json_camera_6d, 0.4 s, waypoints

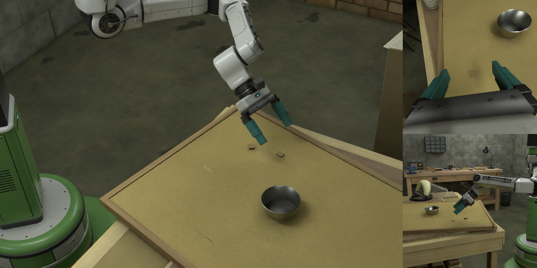R 203 -9 1768, 56 83 -1, -73 48 -48, 94. Camera 1258, -8 -76 -64
{"arm": {"position": [0.203, -0.009, 1.768], "rotation": [0.399, -0.274, -0.875, -0.730, 0.483, -0.484], "gripper": 0.094}}

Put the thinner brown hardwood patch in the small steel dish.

{"arm": {"position": [0.219, 0.032, 1.785], "rotation": [0.397, -0.271, -0.877, -0.733, 0.482, -0.480], "gripper": 0.054}}
